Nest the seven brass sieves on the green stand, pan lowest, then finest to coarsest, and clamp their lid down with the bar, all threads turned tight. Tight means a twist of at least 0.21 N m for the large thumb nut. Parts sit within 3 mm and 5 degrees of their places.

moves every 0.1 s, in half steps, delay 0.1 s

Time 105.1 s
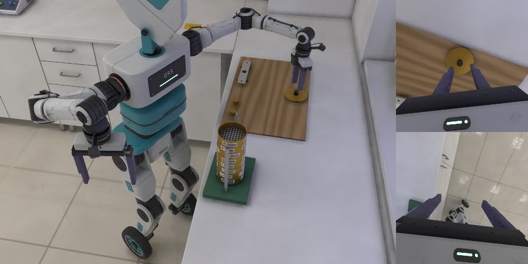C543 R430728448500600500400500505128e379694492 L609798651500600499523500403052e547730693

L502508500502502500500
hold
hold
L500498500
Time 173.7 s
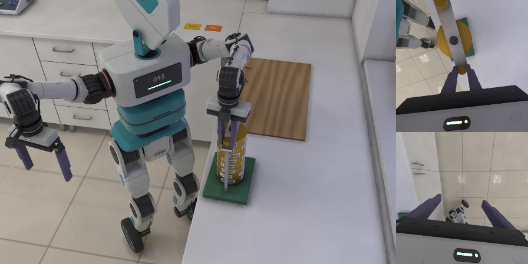C543 R382728458500600500406500534128e347694515 L518743501500600500583500444027e531694573

L501504502500616500500e507510496
L501504502502614499500
L503504501500614500500
L503504501500616500500e504508500
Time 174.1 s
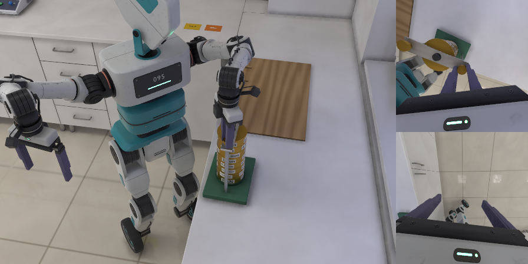C543 R382729458500600500406500534128e347694515 L518743501500600500509500400027e533697572

L503504501499616498500
L502504499499616498500
L502504499500616500500e503508498
L502504499500616500500
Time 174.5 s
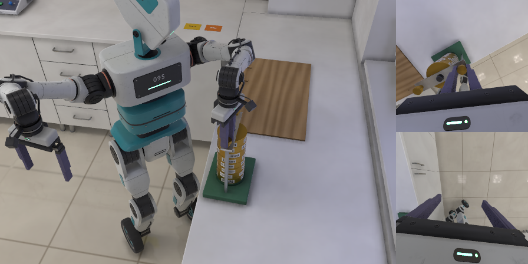C543 R383728458500600500406500534128e347694515 L518743502500600500421500439027e533699571

L502504499500616500500
L502504499500608500500e503506498
L501502497500566500500
L501502497500522500500
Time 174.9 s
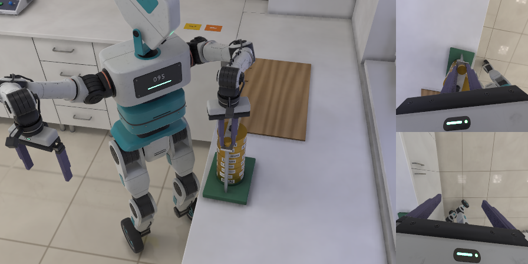C543 R383728458500600500406500534128e347694515 L518743502500600500400500496027e533700571

hold
hold
L500500500500500500500
hold
hold
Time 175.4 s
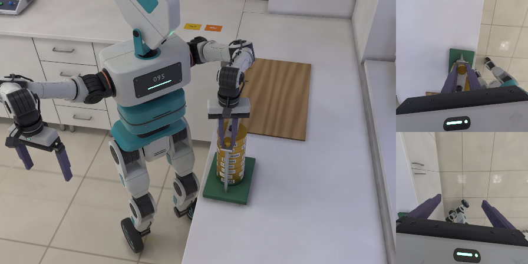C543 R383728458500600500406500534128e347694515 L518743502500600500400500498027e533700571

hold
L499500498500500500510
L499500498500500500508
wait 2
L500502500500480500500
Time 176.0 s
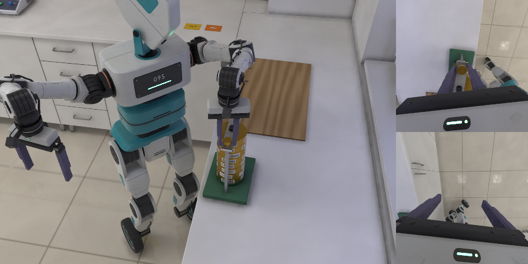C543 R383729457500600500406500534128e347694515 L518743501500600500400500498035e533700571

L503502501500434500500
L503502501500398500500e500494504
L500502500500386500500
L498500501500384500500
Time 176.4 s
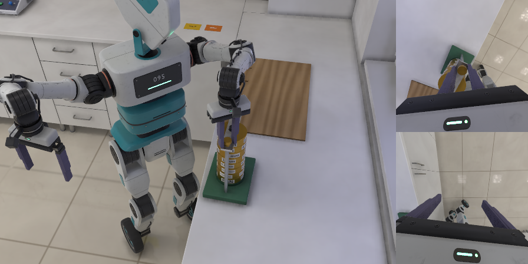C543 R383729457500600500406500534128e347694515 L518743501500600500416500445035e533699571

L500500500500384500500e498488504
L502500499500384500500
L500500500500384500500
L498500501500384500500e495488503
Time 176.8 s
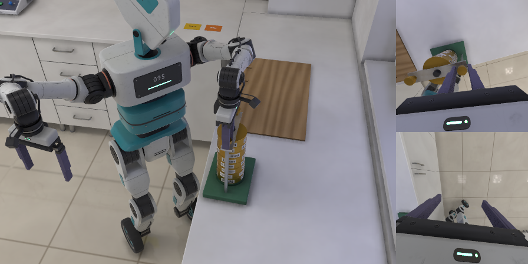C543 R383728458500600500406500534128e347694515 L518743501500600500490500400035e533697572

L500498500500382500500
L500498500500384500500
L500500500500384500500e494488501
L500502500501384502500
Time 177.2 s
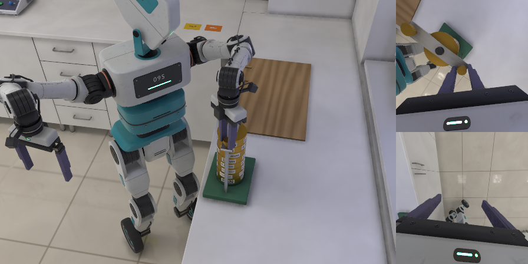C543 R383728457500600500406500534128e347694515 L518743501500600500579499439035e532695573

L500500500501384502500e492488502
L500500500500384500500
L500500500500384500500
L500500500500384500500e492488502
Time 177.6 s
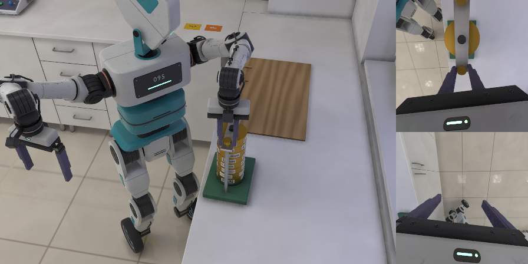C543 R383729457500600500406500534128e347694515 L518743501500600500599500512035e531693574

L502500499500384500500
L498500501500384500500
L498500501500384500500e490488503
L500500500500384500500
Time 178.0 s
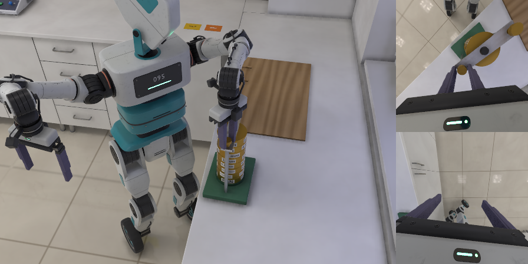C543 R383729457500600500406500534128e347694515 L518743502500600500552500585035e529690574

L500500500500384500500e489486504
L500500500500384500500
L500498500498384501500e490484506
L500500500498384501500
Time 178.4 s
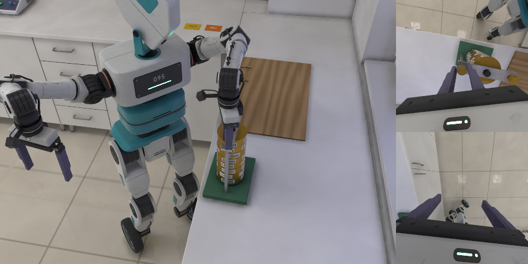C543 R383729457500600500406500534128e347694515 L518743501500600500466500594035e526687575

L500500500500384500500
L500500500500402500478e488488503
L500500500500448500500
L500500500500486500500
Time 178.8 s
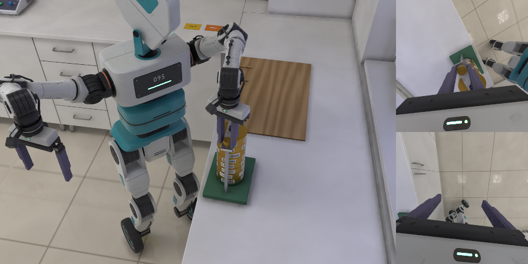C543 R383729457500600500406500534128e347694515 L518743501500600500410500543035e524685576

hold
hold
hold
hold
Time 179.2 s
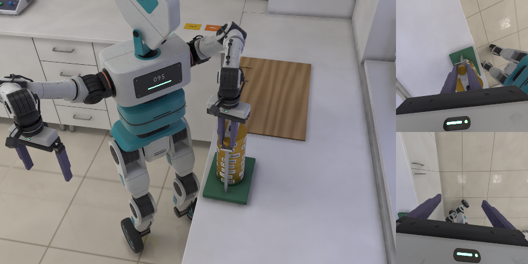C543 R383728458500600500406500534128e347694515 L518743501500600500409500542027e524685576

hold
L500500500500550500500
L500500500500600500500
L500500500500614500500e512510497
L500500500500614500500
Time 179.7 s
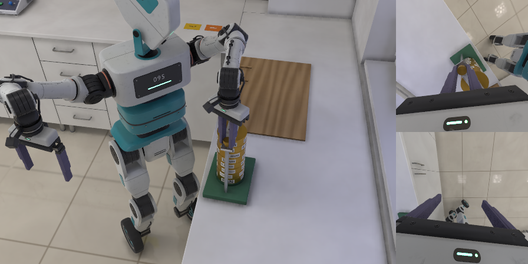C543 R383728457500600500406500534128e347694515 L518743501500600500440500580027e526687575

L500500500500616500500e510512497
L500500500500616500500
L500500500500616500500e510512497
L500500500500616500500
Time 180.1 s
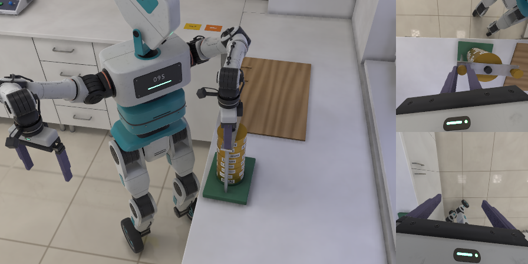C543 R383729457500600500406500534128e347694515 L518743501500600500524500597027e529690574

L500500500500616500500e507510496
L500500500500616500500
L500500500500616500500
L500500500500616500500e506510494
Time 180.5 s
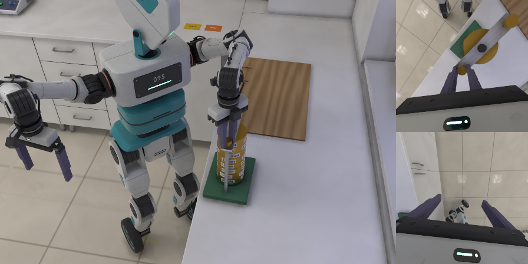C543 R383729457500600500406500534128e347694515 L518743501500600500595500532027e531693574

L500500500500616500500
L500500500500618500500e505508497
L500500500500618500500
L500500500500616500500
